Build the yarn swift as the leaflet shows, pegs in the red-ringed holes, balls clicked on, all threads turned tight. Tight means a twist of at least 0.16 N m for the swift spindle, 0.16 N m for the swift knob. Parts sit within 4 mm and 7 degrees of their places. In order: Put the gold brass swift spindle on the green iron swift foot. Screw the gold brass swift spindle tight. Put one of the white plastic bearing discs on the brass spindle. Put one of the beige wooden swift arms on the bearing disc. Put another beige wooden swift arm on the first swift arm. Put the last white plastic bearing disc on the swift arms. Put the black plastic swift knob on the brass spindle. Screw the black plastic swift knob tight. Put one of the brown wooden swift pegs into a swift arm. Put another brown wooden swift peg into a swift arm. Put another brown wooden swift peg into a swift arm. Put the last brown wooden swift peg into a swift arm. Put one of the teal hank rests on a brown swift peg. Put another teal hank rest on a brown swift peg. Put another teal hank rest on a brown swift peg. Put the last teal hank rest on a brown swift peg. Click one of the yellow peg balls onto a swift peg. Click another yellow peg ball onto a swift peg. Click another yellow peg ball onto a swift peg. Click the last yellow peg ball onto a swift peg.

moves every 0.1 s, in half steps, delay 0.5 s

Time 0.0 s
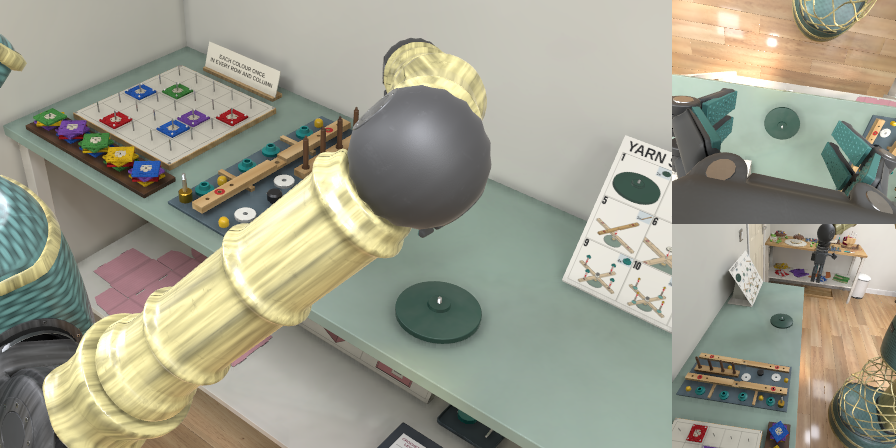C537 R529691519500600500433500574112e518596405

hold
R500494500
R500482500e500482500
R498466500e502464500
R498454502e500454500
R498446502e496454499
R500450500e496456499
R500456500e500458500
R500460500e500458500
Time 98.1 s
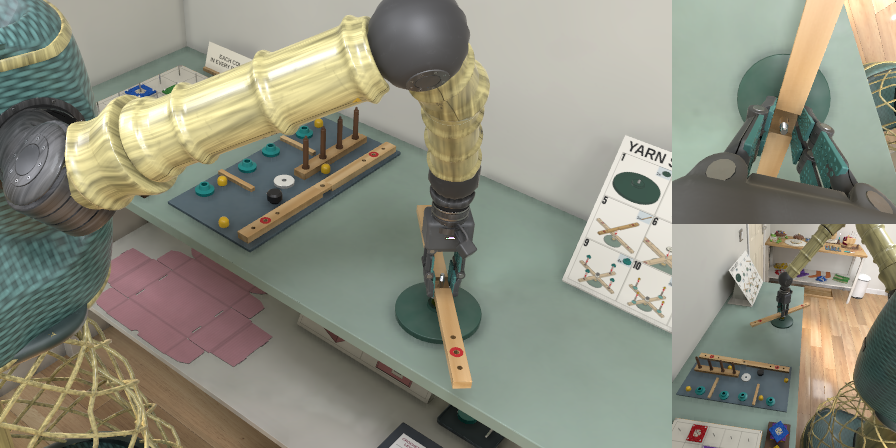C537 R554756555500600499400500495030e525606484

R498500502500500500513
hold
R498500502502498500500
hold
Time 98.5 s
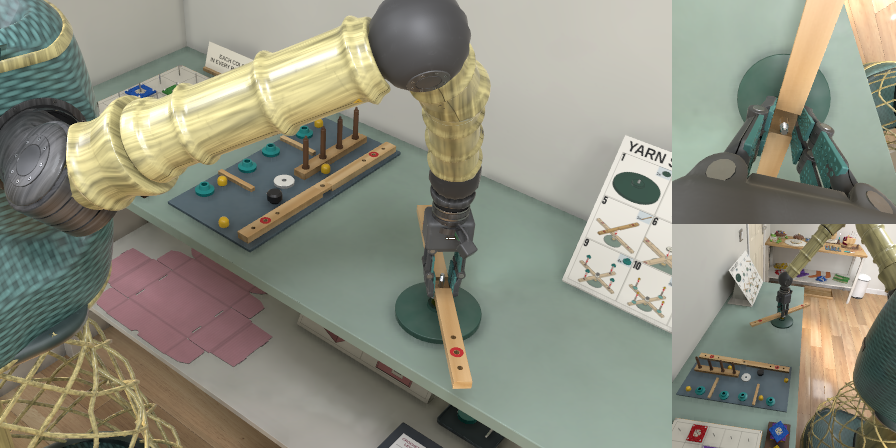C537 R554756555500600499400500495030e525606483

hold
hold
hold
R500480500
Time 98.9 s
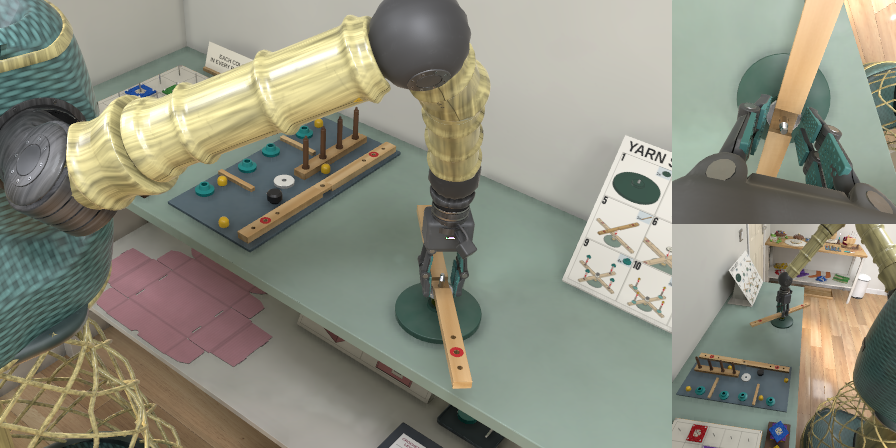C537 R553756555500600500400500494043e525606483

R498458502500502500500
R492442517500506500500
R483438536498508500500e480464509
R471450562498514500500e486466540
R462472581500518500500e490472569
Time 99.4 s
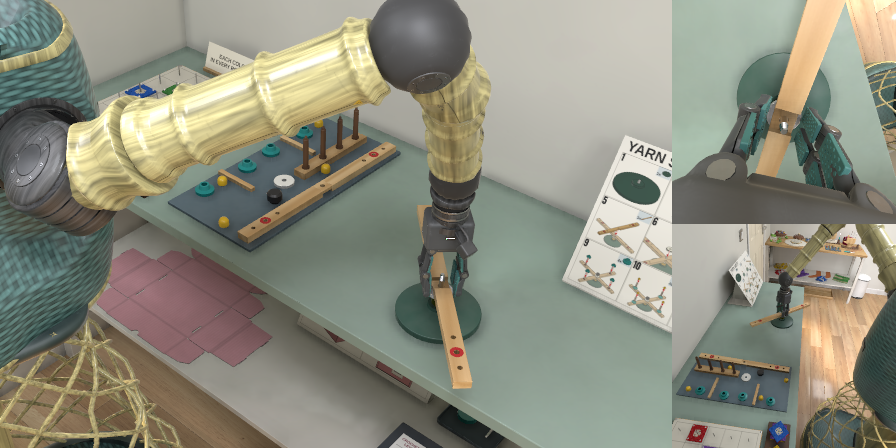C537 R553756555500600500400500494043e524605482

R457492591500520500500e495480590
R456504595500520500500e496488600
R456512597500520500500e495494606
R454516594500520500500e493502604
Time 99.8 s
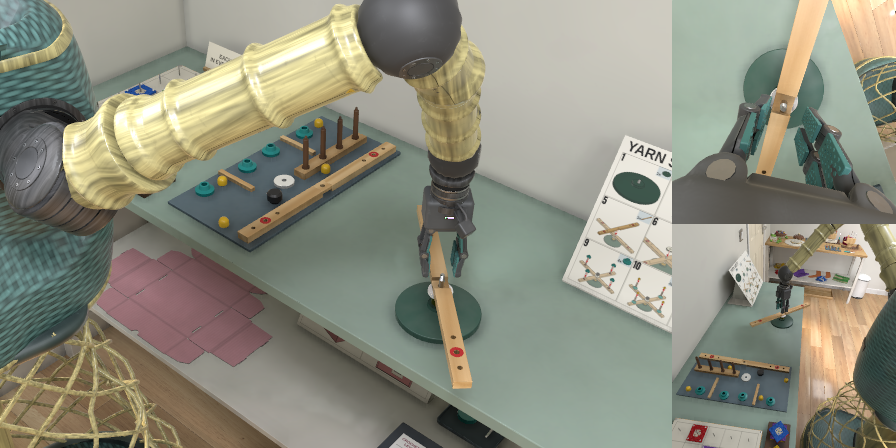C537 R552745559500600500400500497043e521600482

R456516595500522500500
R456518597502522500500
R456518595502520500500
R456516595502520500500e480514594
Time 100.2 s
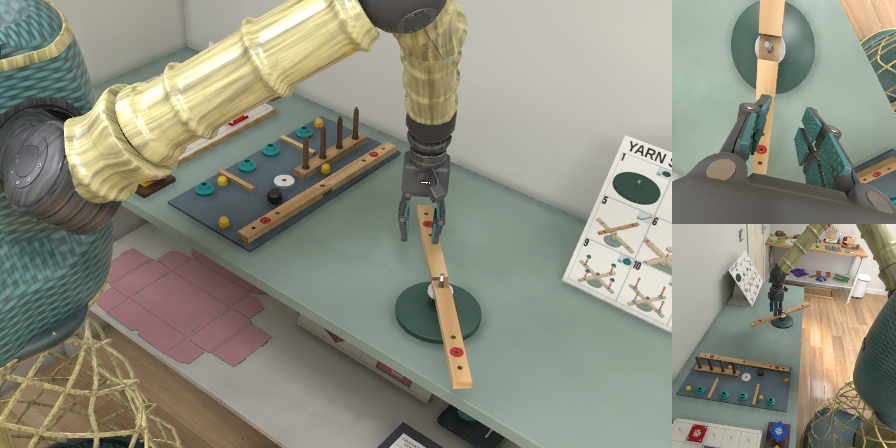C537 R543742578501600500401501512043e520595501

R456518595502520500500e481518590
R456518595502520500500e475518591
R456518595500520500500e471520591
R456516595500520500500e469522587
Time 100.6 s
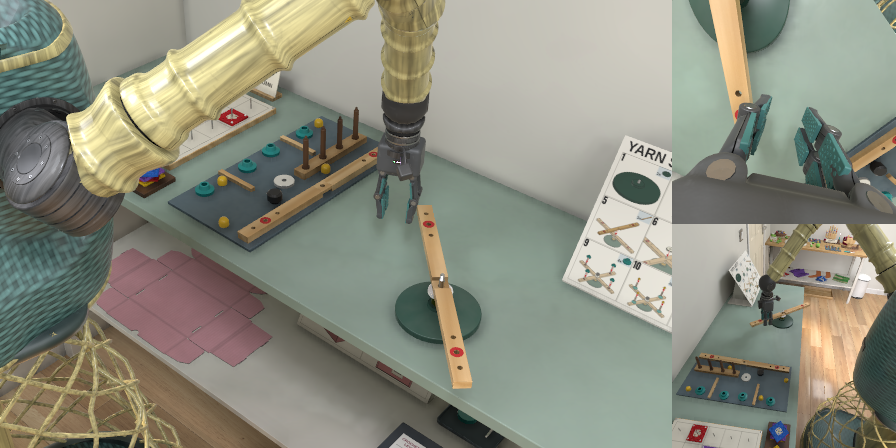C537 R533746602500600500405500530043e516595530

R456518597502520500500e467524586
R456518593502520500500e466526580
R457522589500518500500e467530578
R461524585500518498500e467532572
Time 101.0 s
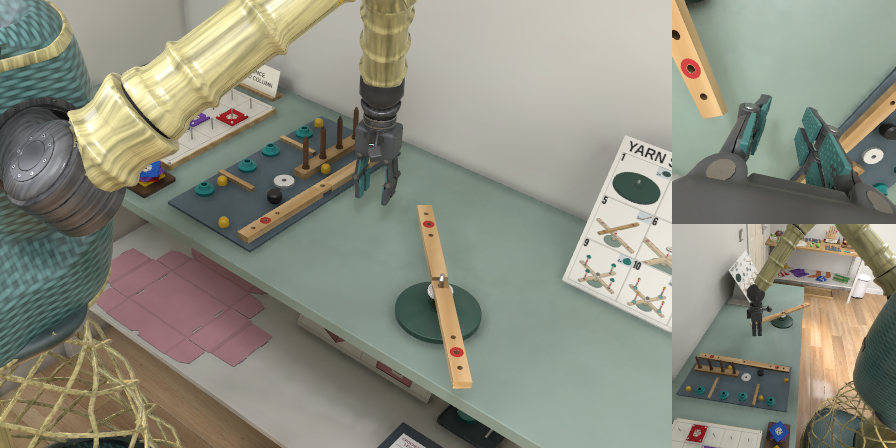C537 R523750623500600500410500544043e511599551

R468528570502516498500e473532561
R476528553502512500500e479530548
R485522532
R493516517502504500500
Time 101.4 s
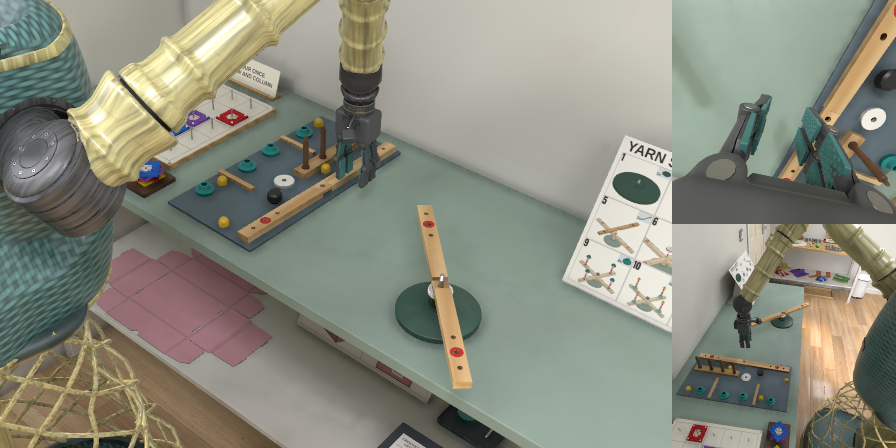C537 R515753641500600500417500556043e505604565

R497510506
hold
hold
hold
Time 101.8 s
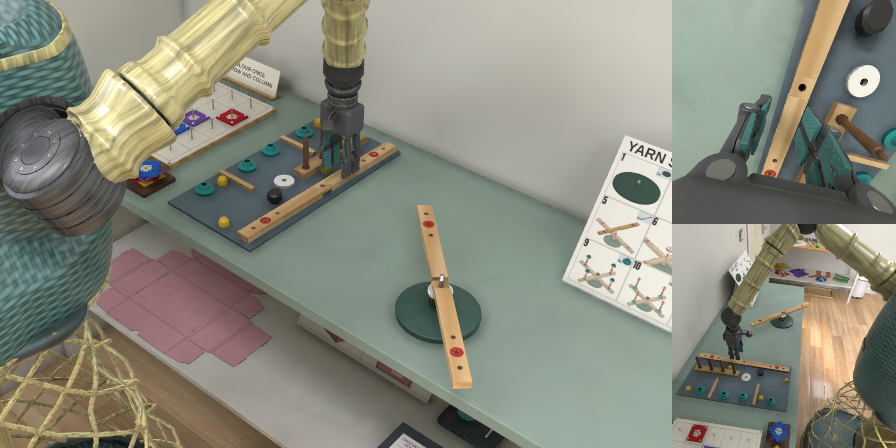C537 R508760658500600500425500566043e499612580

hold
hold
hold
hold
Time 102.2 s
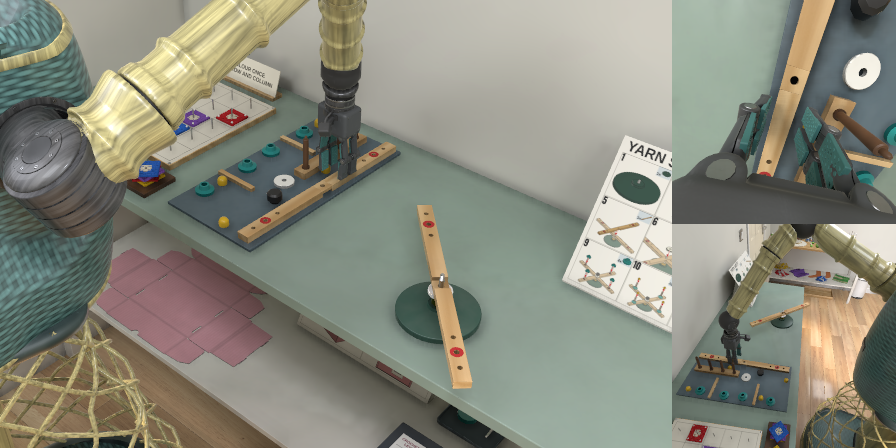C537 R507762659500600500425500567043e499613581

R500498498
hold
R500500500
hold
R500504500500500500494
R498518498500498500500
R496532497
R498534500
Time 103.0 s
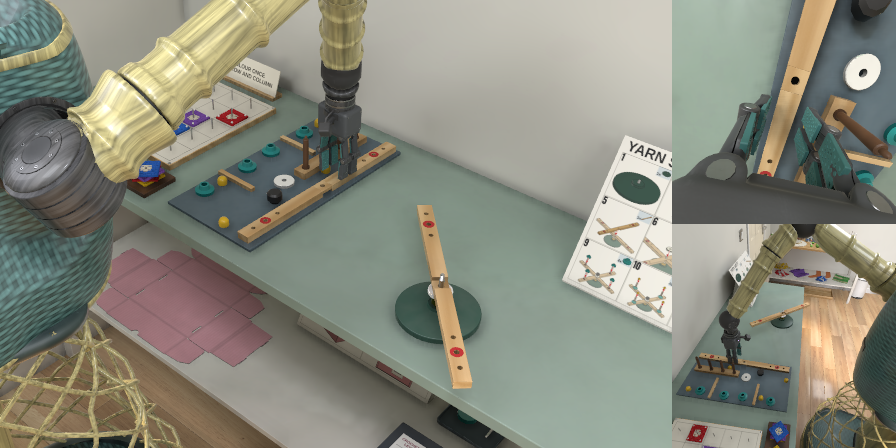C537 R508761659500600500425500567043e499613581

R500526502
R500514500
hold
hold
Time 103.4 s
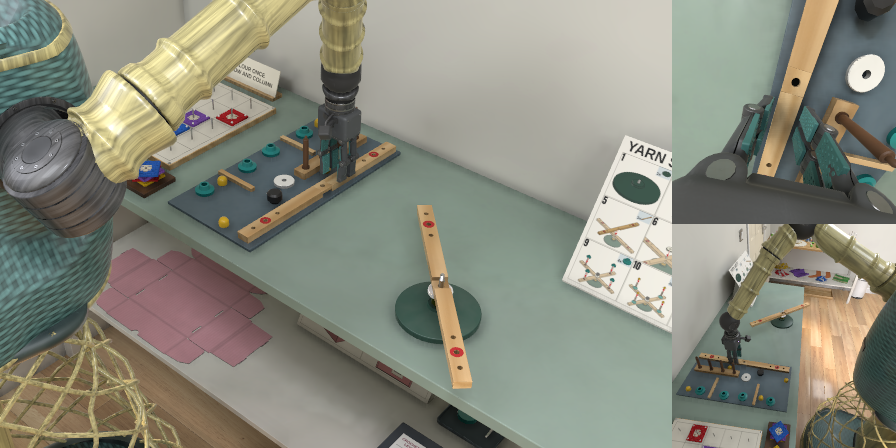C537 R507764659500600500425500566037e499614582

R498500500
hold
hold
R500498500500500500463
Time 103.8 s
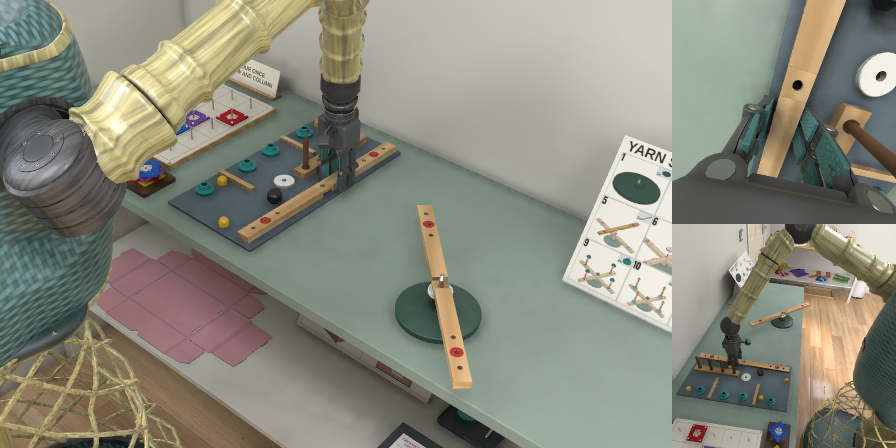C537 R507769659500600500425500566037e499618584

hold
R500500500
hold
hold
hold
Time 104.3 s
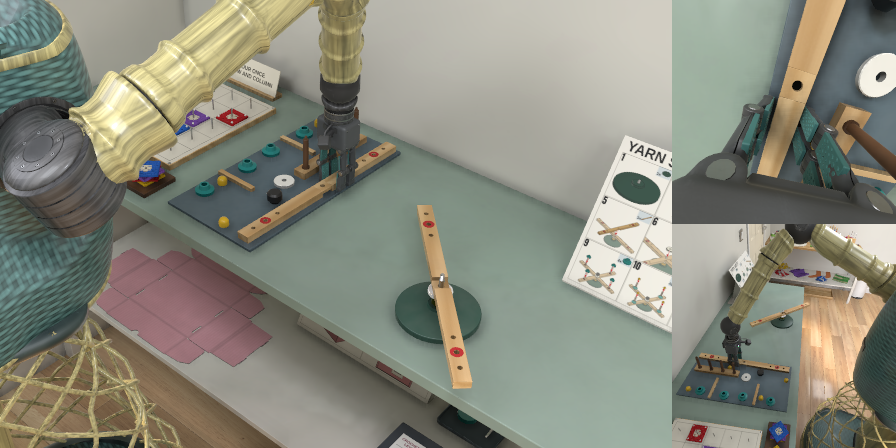C537 R507769659500600500425500566037e499618584

R503482496500502500500
R506464489500504500500
R516444474498510500500e505458464
R524436457498514500500e509448451
R537440441500516500500e514444441
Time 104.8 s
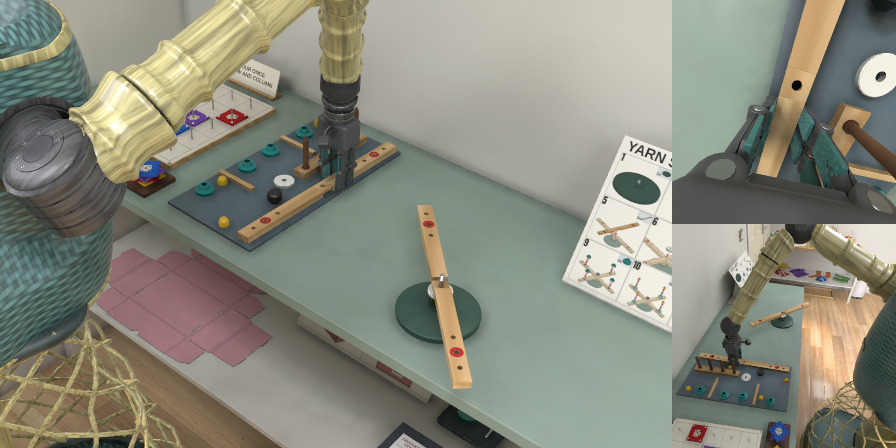C537 R507769659500600500425500566029e499618584

R545452428500518500500e517450438
R550464418498520502500
R551474414498520502500
R553480413498520500500
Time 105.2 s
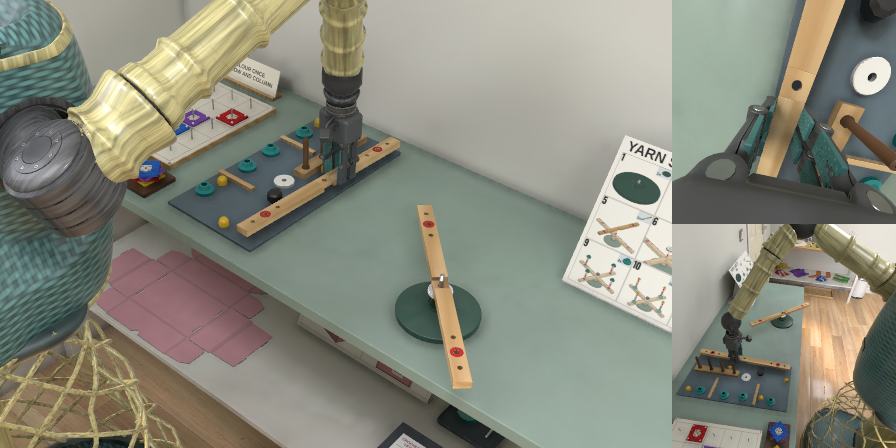C537 R509762656500600500427500569029e499612580

R553482413500520500500e521474438
R553484413500520500500e524478433
R553484413498520500500e520480434
R553484413498520500500e517482438
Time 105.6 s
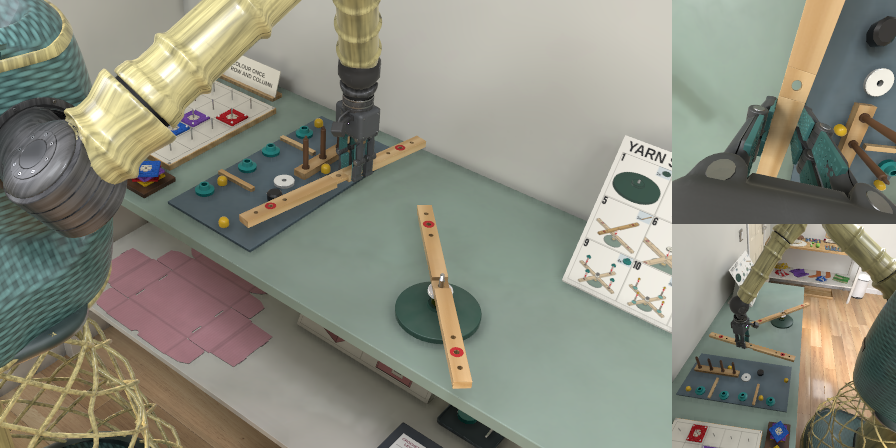C537 R519751638500600500439500579029e503599563

R553482415498518500500
R553484415498518500500
R553484415500520500500
R551484412500520500500
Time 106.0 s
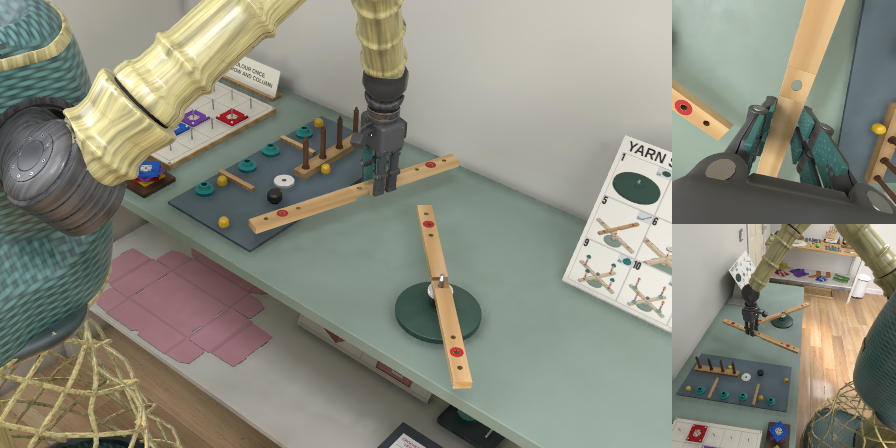C537 R529748622500600501450499587029e506594552

R551482412498520500500e514490429
R553484415498520500500e514494429
R553486415500520500500
R550490418500518500500
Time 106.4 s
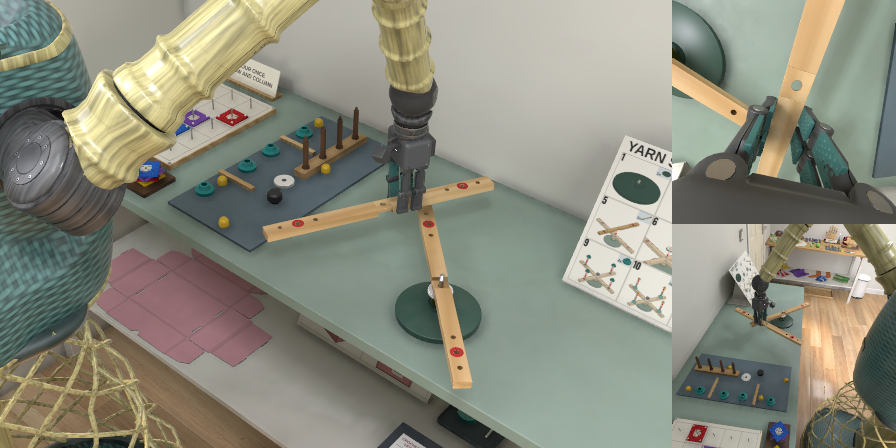C537 R541745602501600500463500593029e509590538

R547492424498518500500
R539500437498514500500
R529508450498510500500
R519512466500506500500
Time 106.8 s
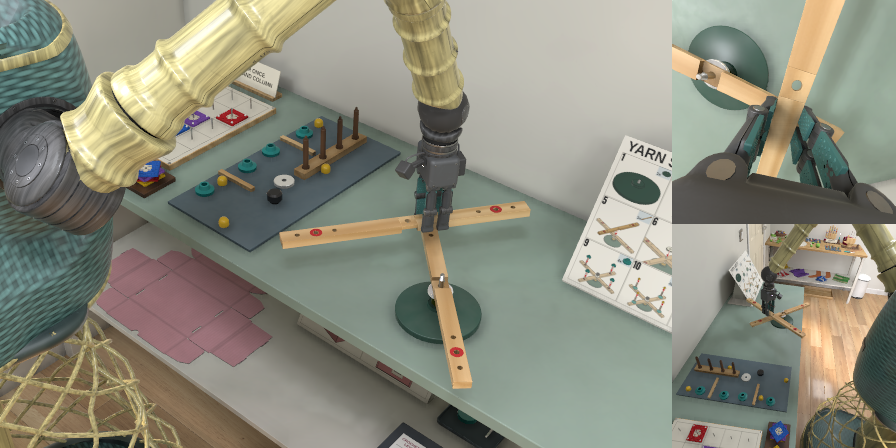C537 R554741580501600500480500598029e512587519

R510510483500504500500
R503506492
hold
hold
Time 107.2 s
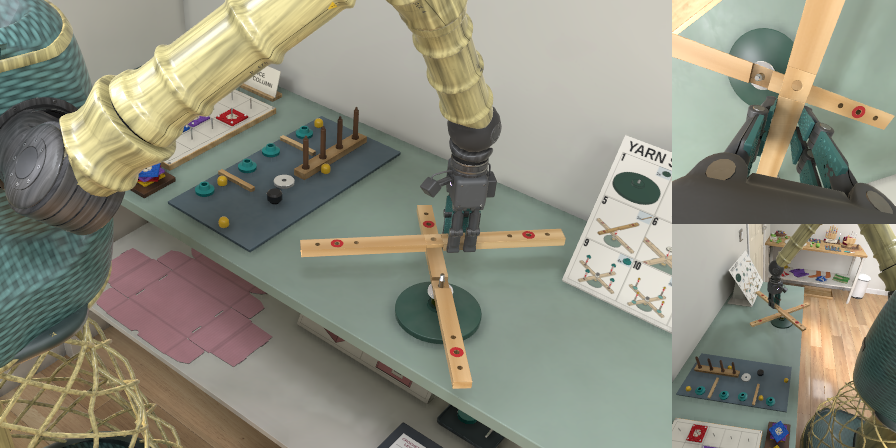C537 R563741565500600500491500600029e514588510

hold
R500498502500500502500
hold
R498498500
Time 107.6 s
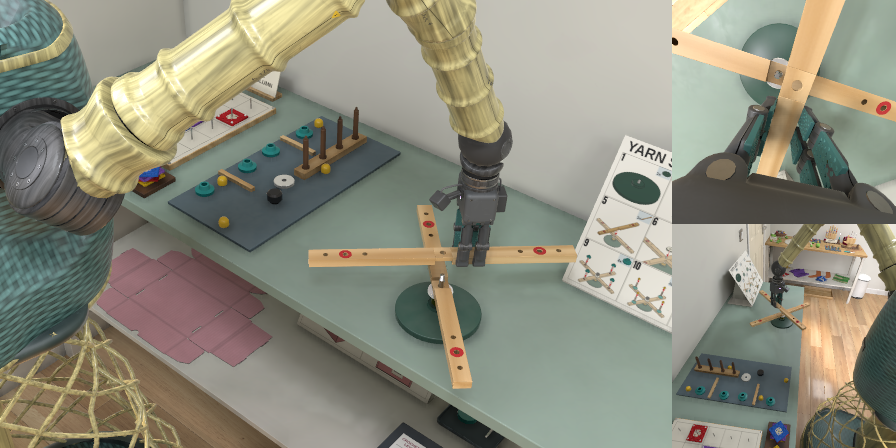C537 R565743561500600500494500600029e515589509

hold
hold
hold
hold
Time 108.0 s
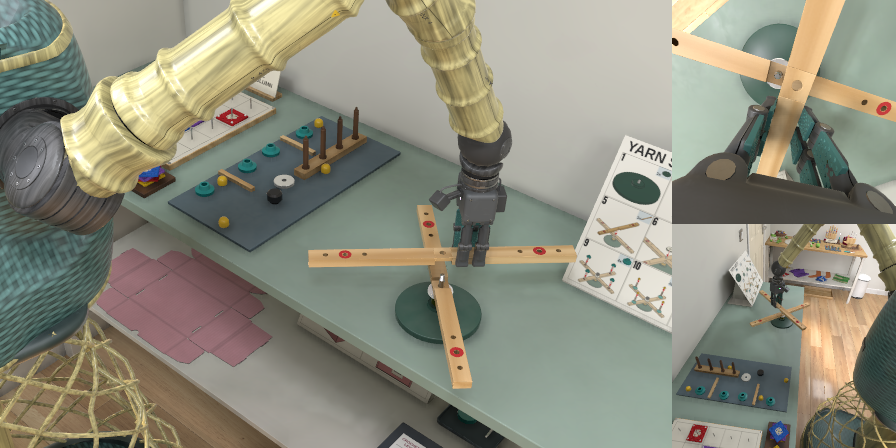C537 R565743561500600500494500600029e515589509

hold
hold
R498498502
Re501502496
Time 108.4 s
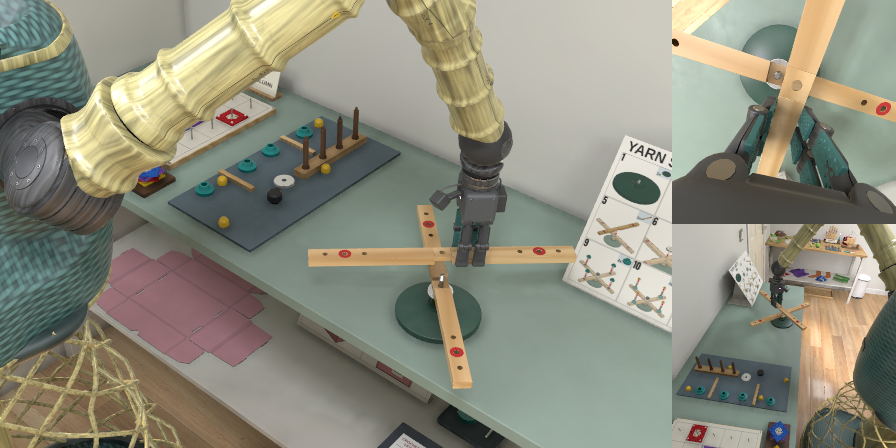C537 R565743561500600500494500600029e515589509

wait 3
R499500490
R499502478
R500508474
R501514478
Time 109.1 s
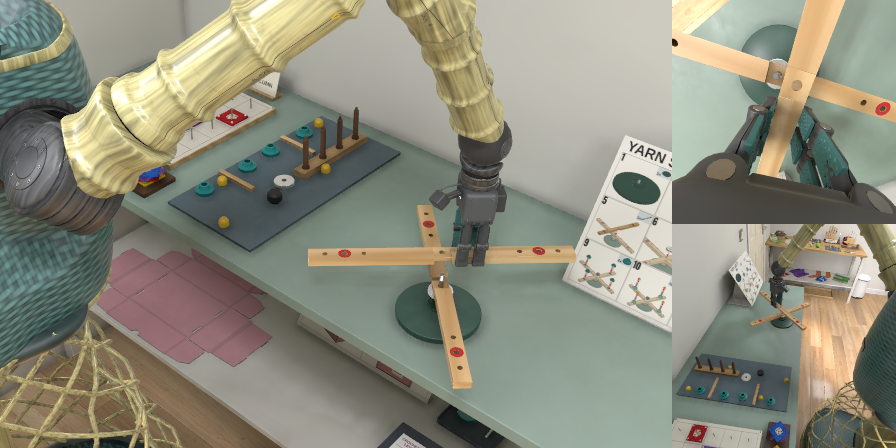C537 R565743561500600500494500600029e515589509

R500520488
R499518494
R498510498
hold
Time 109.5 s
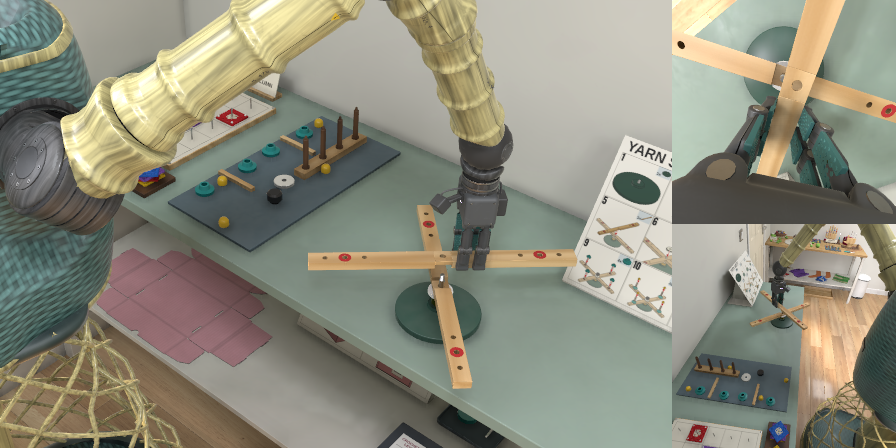C537 R565744557500600500494500600029e515589506

hold
hold
R500502500
R500508500
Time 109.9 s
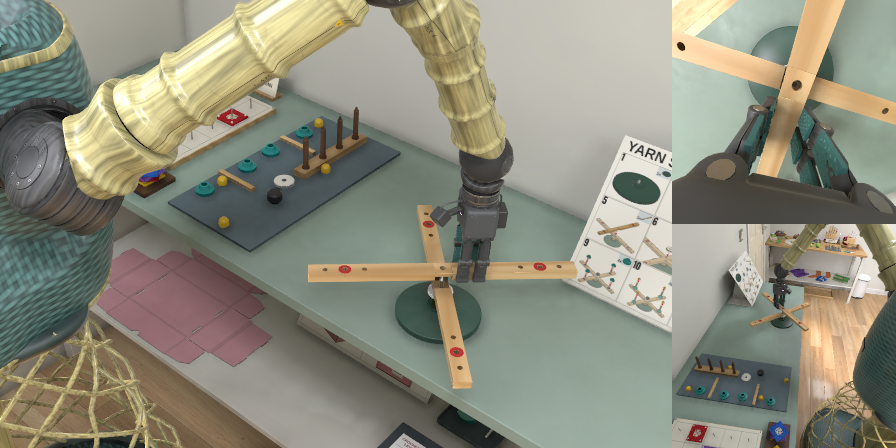C537 R565748555500600500494500600029e517591507

R500510500
R498508502e506508499
R498506502e506506499
R498506500e504506501
R500506500e502504500
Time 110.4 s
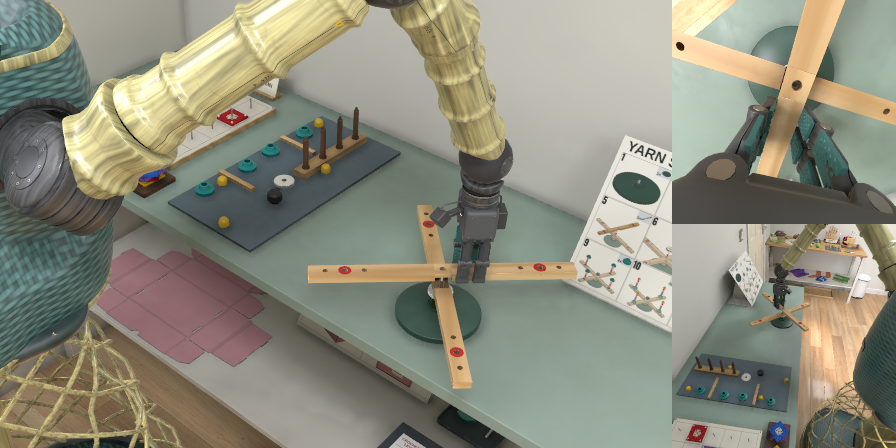C537 R565748555500600500494500600029e517591507

R500504500e502504500
R498502500e502502500
R498504502e502502500
R498504502e504504503
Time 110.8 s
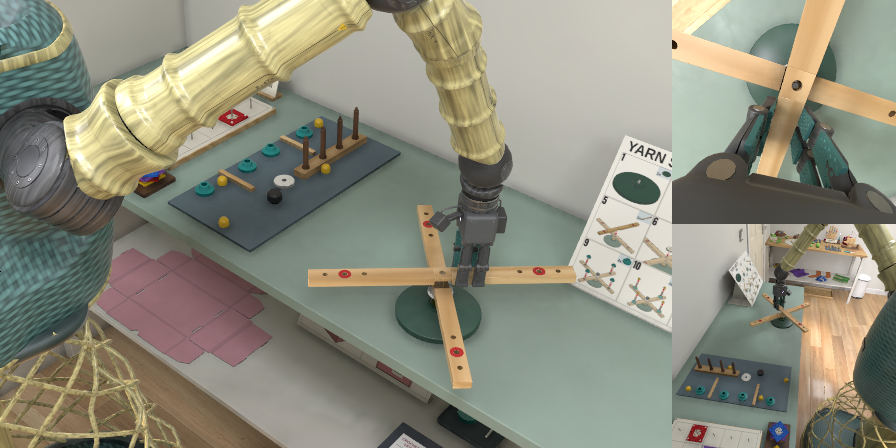C537 R565751555500600500494500600029e518593507

R500504502e504504503
R500506500e502504500
R498506500e502504500
R498504500e502504500
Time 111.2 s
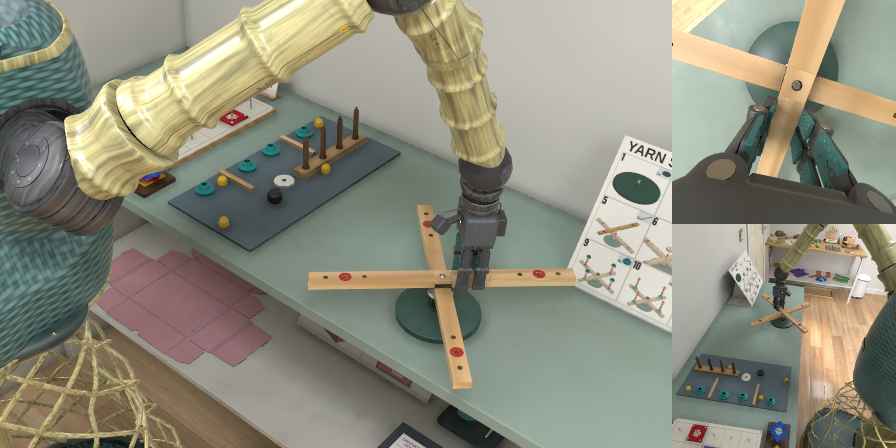C537 R565752555500600500494500600029e519594508

R498502502e502504502
R498504502e504504503
R500506502e504504503
R500506502e504506501
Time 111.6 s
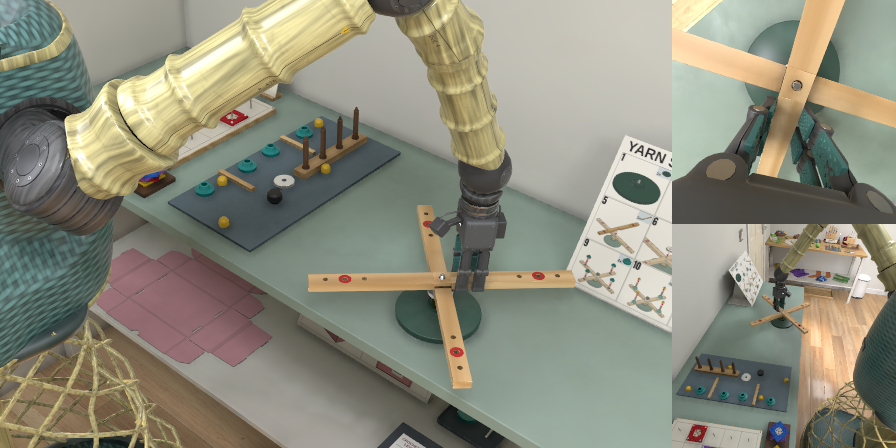C537 R565753555500600500494500600029e519595508

R500506500e502506500
R500504500e502504500
R498504502e502504502
R500498500
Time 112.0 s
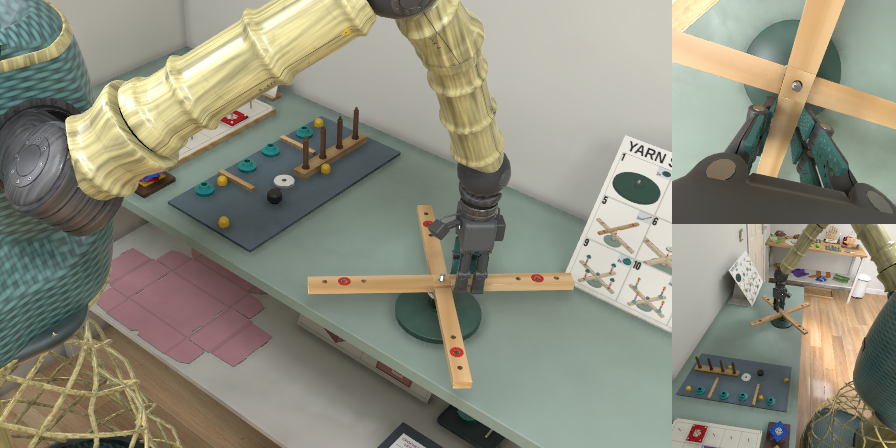C537 R565754555500600500494500600029e520595509

hold
hold
R498498502
hold
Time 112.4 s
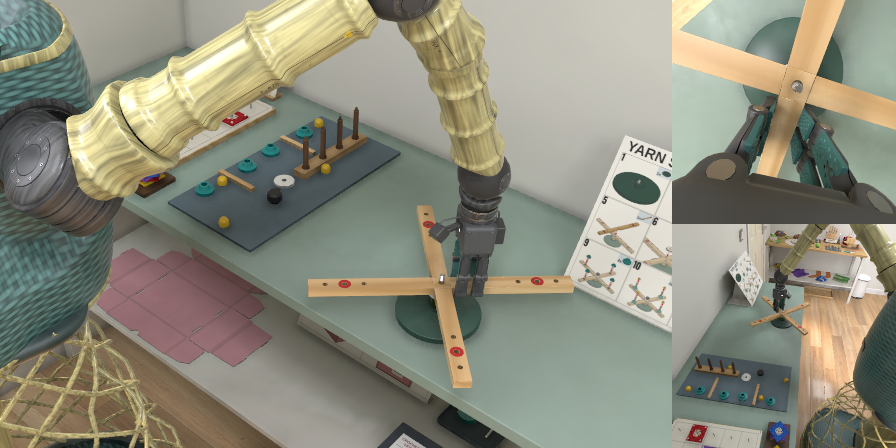C537 R565756555500600500494500600029e520597509

hold
R498500502500500500513
hold
hold
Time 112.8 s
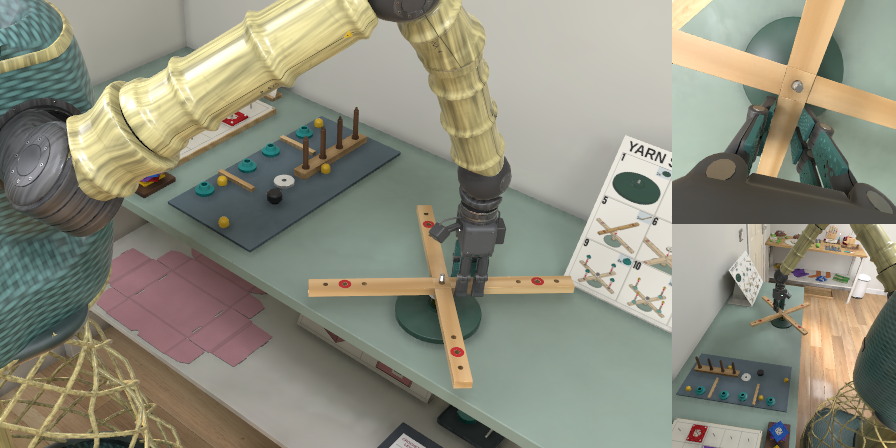C537 R565756555500600500494500600029e520597509

R500498500
hold
hold
hold
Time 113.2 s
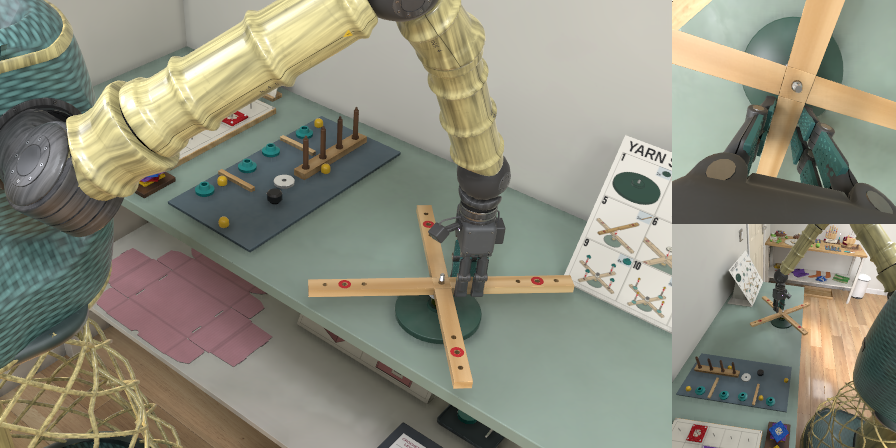C537 R565756555500600500494500600043e520597510

R498480502500498500519
R493460505500496500500
R484440516500494500500
R471430530500490500500
R459438549500486500500
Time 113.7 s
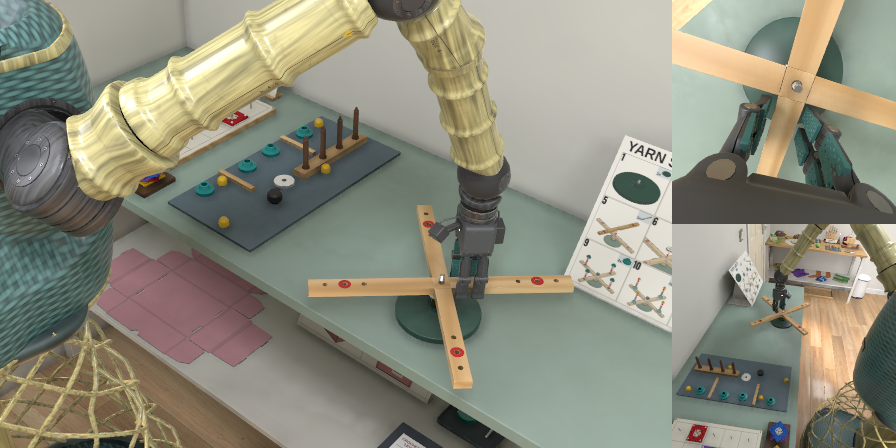C537 R565756555500600500494500600043e520597509

R445454563498484500500e470466526
R437476572498484500500
R432496577500486500500
R432508579502484500500
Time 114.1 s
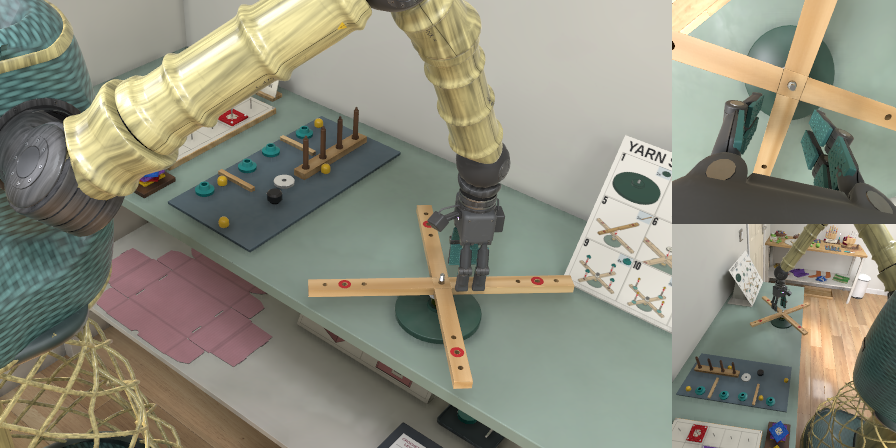C537 R564748557500600500491500600062e517591508

R430512579500484502500
R432516577500484502500e489506565
R432518579502484500500e487508565
R432518577502484500500e482508566
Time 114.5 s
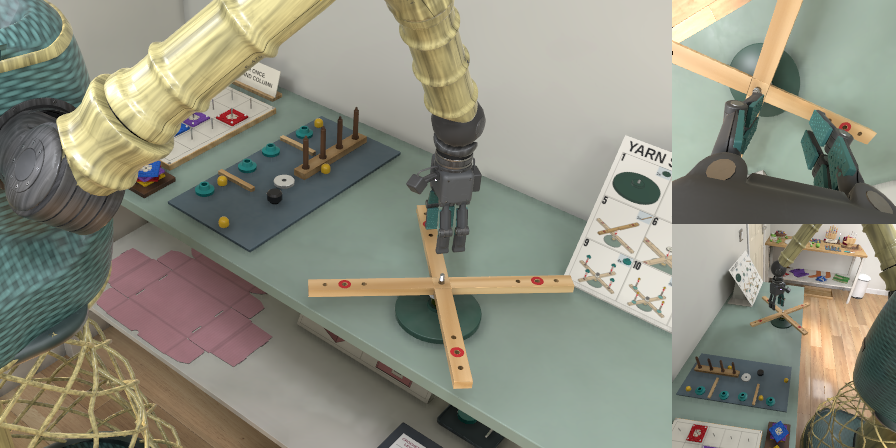C537 R553738569501600500480501598062e510583513

R430516577500484500500e480508570
R430516577500486500500
R430518579502484502500
R432518577502484502500
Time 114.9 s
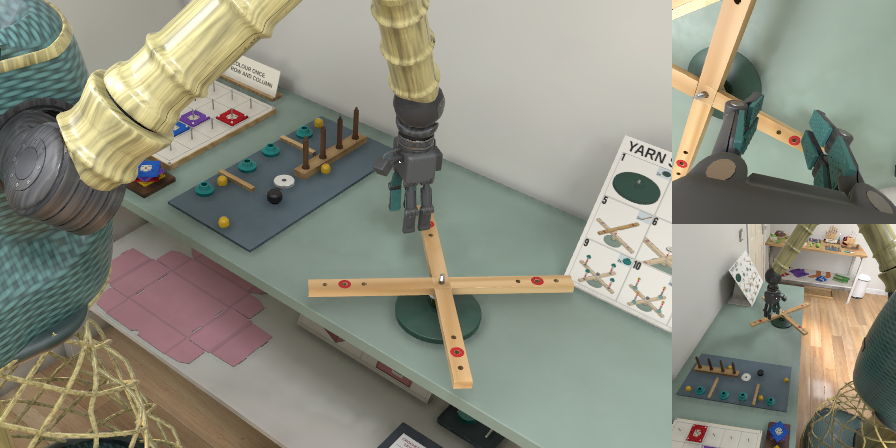C537 R536741589500600499467501594062e505583533

R433516575500484500500
R432516577500486500500e472518567
R430516581502484500500e475522563
R432518577502484500500e473522561
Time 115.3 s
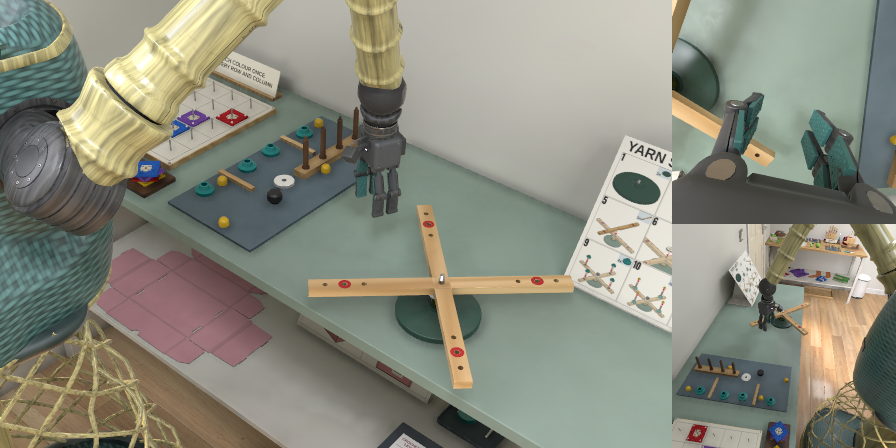C537 R521745606501600499456501590062e500585549

R433518575500484500500
R432518577500484500500
R432520579502484500500
R435522573502486500500
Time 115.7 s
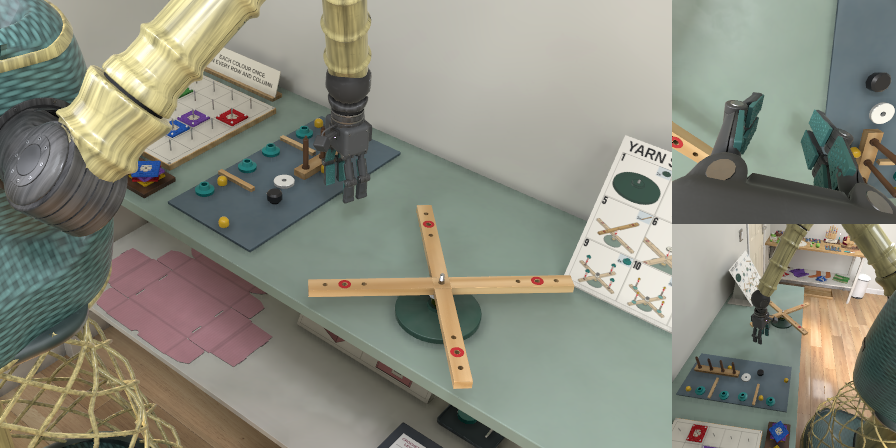C537 R509748622500600499447501585062e495588561

R440524566502486500500e477534549
R450526555502488502500e486536540
R464526541500492502500e487532534
R478524527500496500500e490524527
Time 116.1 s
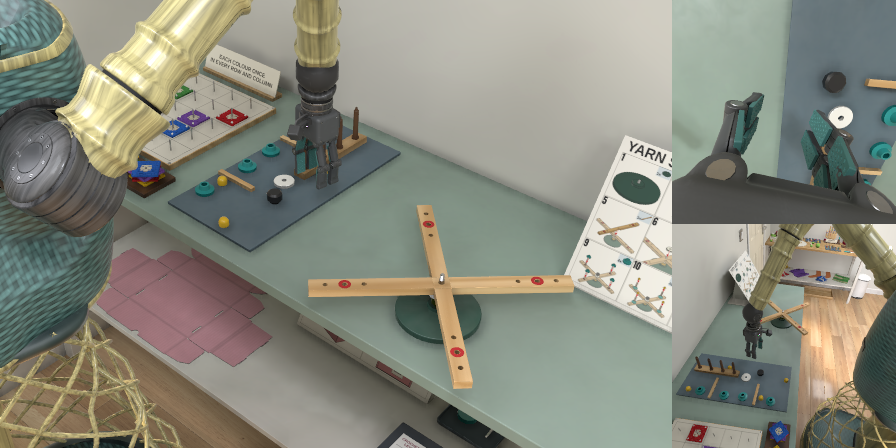C537 R492753641501600499436501577062e486594579

R488516514
R495508505502498500500
hold
R500500498
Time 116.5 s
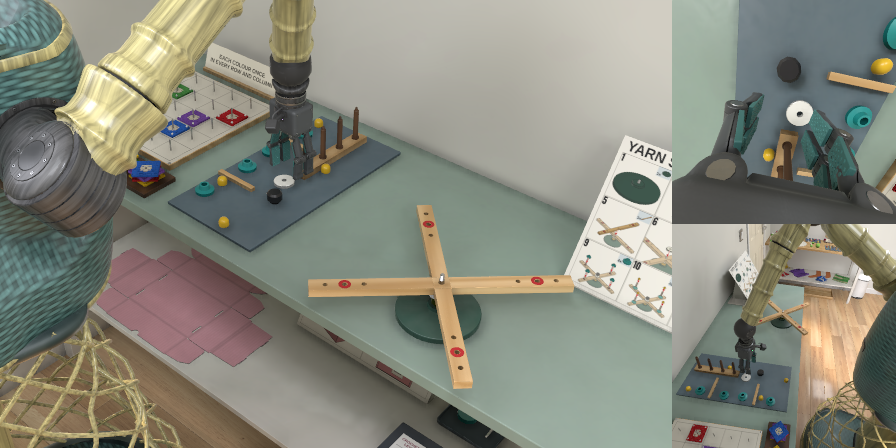C537 R480758655500600500429500570062e481602589

hold
hold
hold
hold
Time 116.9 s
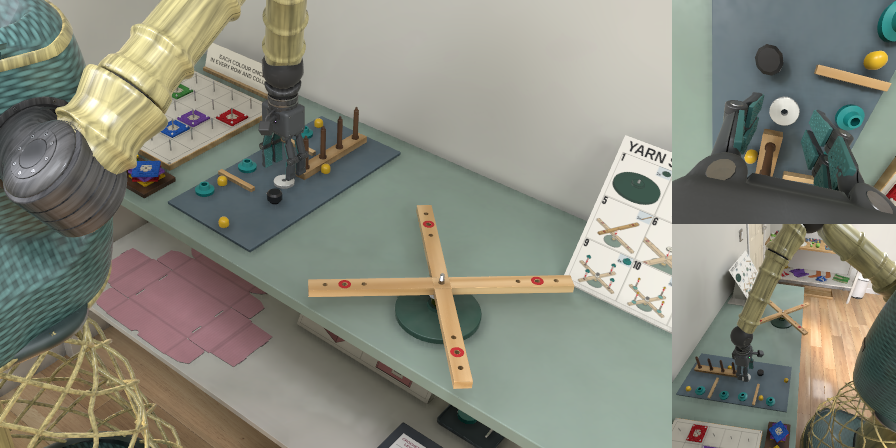C537 R478761658500600500428500569062e480604591

hold
hold
R502500498
hold
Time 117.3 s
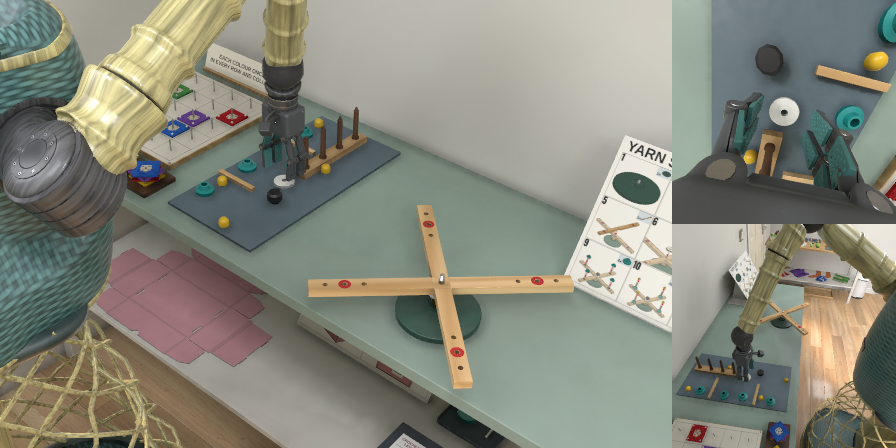C537 R478761658500600500427500569062e481604591

R500500500
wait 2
R500520502
R499538506
R497540506
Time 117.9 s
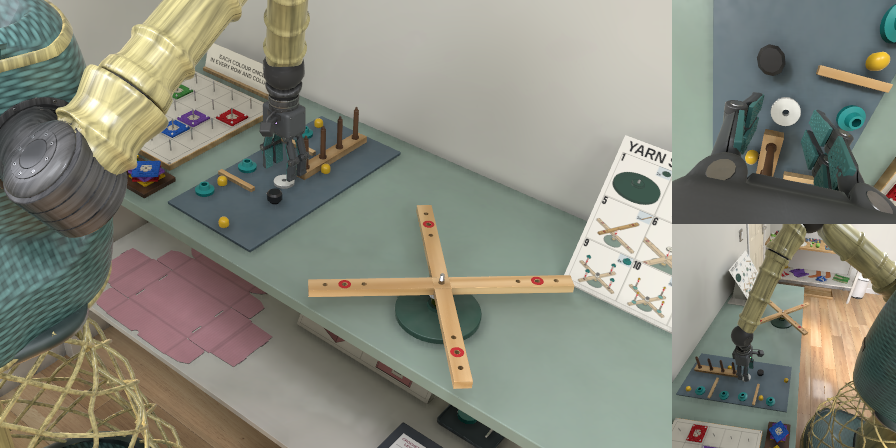C537 R478761657500600500427500569062e481604591

R497528504
R500514498
hold
R500500500
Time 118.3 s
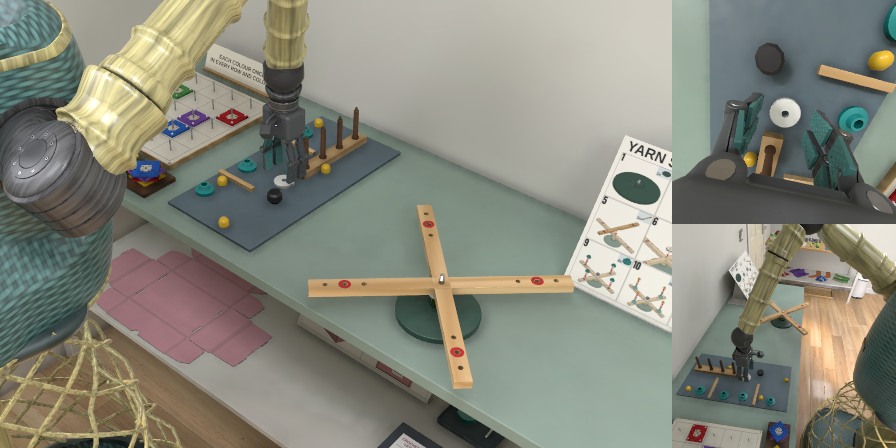C537 R478764658500600500428500569062e481605592

hold
hold
hold
R500500498500500500460
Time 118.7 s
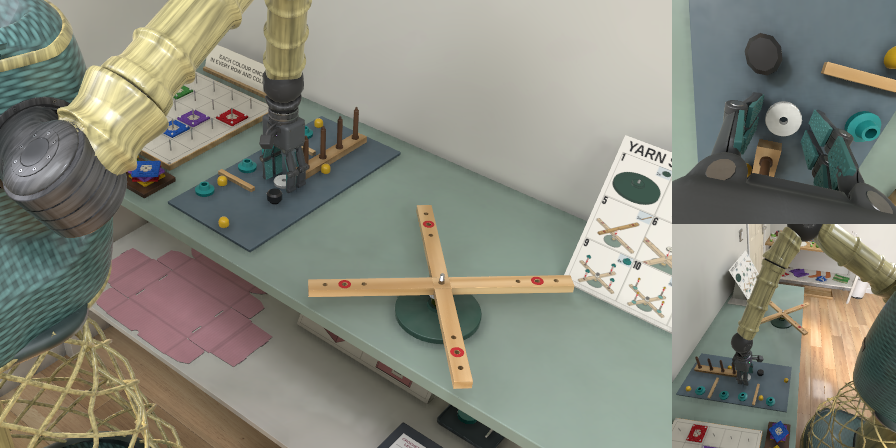C537 R478769658500600500428500569062e480610595

R500500498500500500460
R500500500500500500460
R500500500500500500490
R500500500500500500490
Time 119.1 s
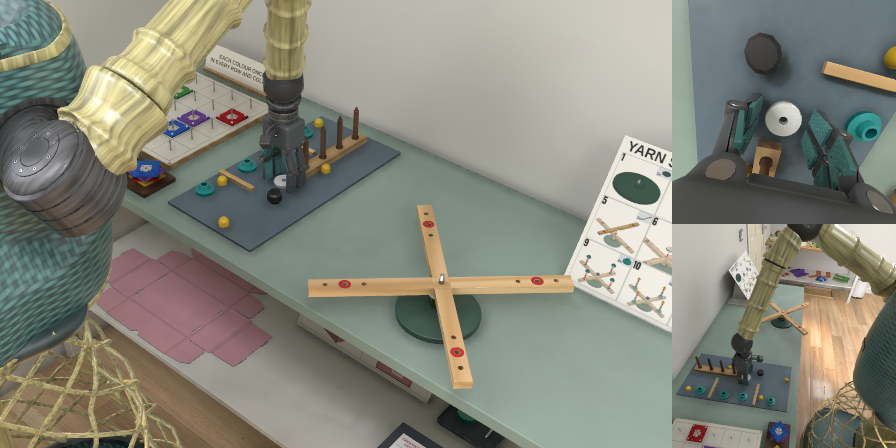C537 R478769658500600500427500569062e480610595

R500498500500500500490
hold
hold
hold
